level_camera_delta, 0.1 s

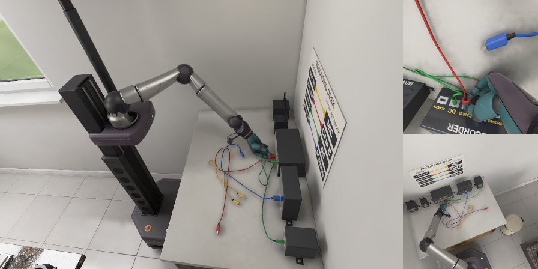R 182 870 722, 73 4 -69, 2 100 8, 1, tips 16 36 124, 16 58 125, 7 45 62, -10 43 56, -22 42 51. Base. Camera 911, -12 68 73, 98 18 0

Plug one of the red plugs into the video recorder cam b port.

R499500498500500500499t501511497i502490496m500500500r500500500l500500500
